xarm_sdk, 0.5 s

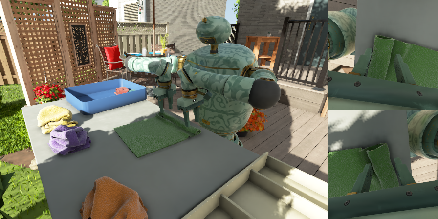R 404 -74 856, -12 -3 -99, -99 1 12, 47. L 408 113 856, -12 8 -99, 99 -3 -12, 47. Base. Camera 975 620 1232, -58 -72 -39, -78 62 1
right.set_servo_cartesian([404.2, -74.2, 856.0, 173.3, -1.9, -90.3])
right.set_gripper_position(364)
left.set_servo_cartesian([407.5, 113.2, 856.0, -173.1, -4.6, 87.6])
left.set_gripper_position(362)
base.move(0.0, 0.0, 0.0)

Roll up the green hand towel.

right.set_servo_cartesian([386.7, -72.0, 864.1, 187.7, -2.4, -88.6])
right.set_gripper_position(387)
left.set_servo_cartesian([391.3, 111.4, 864.5, -187.9, -6.0, 87.8])
left.set_gripper_position(385)
base.move(0.0, -0.1, 0.0)
